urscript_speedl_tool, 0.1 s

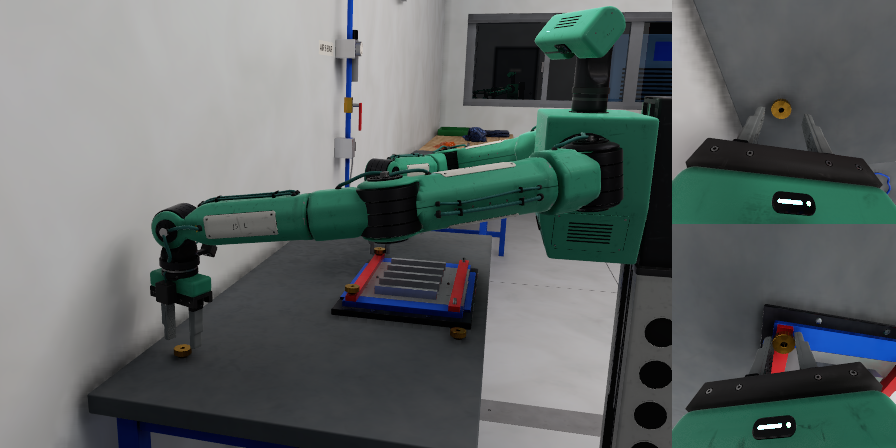R 124 449 1631, 0 100 0, 100 0 9, 31. L -273 464 1069, 0 100 1, 83 1 -55, 56. Base. Camera 1356, 0 23 97, 100 -1 0

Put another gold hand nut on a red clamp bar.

speedl(in_tool([0.000, 0.000, 0.000, 0.00, 0.00, 0.00]), a=5) # right
rq_move(214) # right
speedl(in_tool([0.007, -0.011, 0.066, 0.00, 0.00, 0.00]), a=5) # left
rq_move(135) # left
set_base([0.000, 0.000, 0.00])
